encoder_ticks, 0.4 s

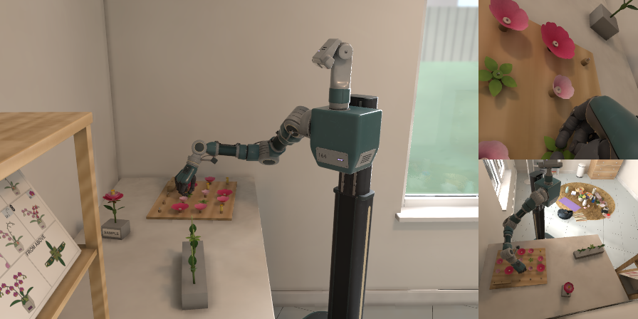R joints -33 46 54 85 73 -73 -55, 270 -628 22, -9 -14 -99, 97 21 -12, 0, tips 18 36 106, 19 57 108, 6 44 74, -10 40 66, -21 39 59. Torso joints 697. Base. Camera 1376 856 727, -67 -69 -28, -72 69 0
1678,2574,2662,3016,2880,1212,1422,0,18,36,106,19,57,108,6,44,74,-10,40,66,-21,39,59,697,0,0,2048

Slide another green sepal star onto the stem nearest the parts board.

1678,2574,2663,3015,2880,1212,1420,1,18,39,104,19,52,106,7,44,70,-10,40,62,-20,40,55,697,0,0,2048
